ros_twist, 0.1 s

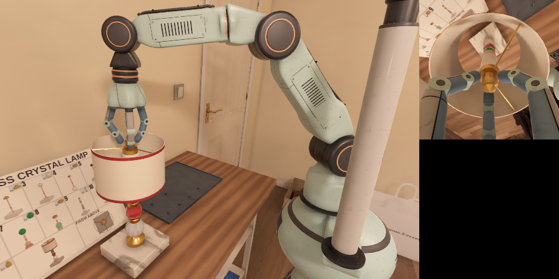R 471 346 384, 0 0 -100, -90 -43 0, 31, tips 0 -23 146, 20 12 146, -21 11 147. Base. Camera 13 726 612, 46 -81 -35, -86 -51 7

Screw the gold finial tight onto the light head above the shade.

twist: {linear: {x: 0.000, y: 0.000, z: 0.000}, angular: {x: 0.00, y: 0.00, z: 0.00}}
gripper: {position: 0.022}
thumb: {thumb_x: 0.000, thumb_y: 0.000, thumb_z: 0.000}
index: {index_x: 0.000, index_y: 0.000, index_z: 0.000}
middle: {middle_x: 0.000, middle_y: 0.000, middle_z: 0.000}
cmd_vel: {linear: {x: 0.000, y: 0.000}, angular: {z: 0.00}}
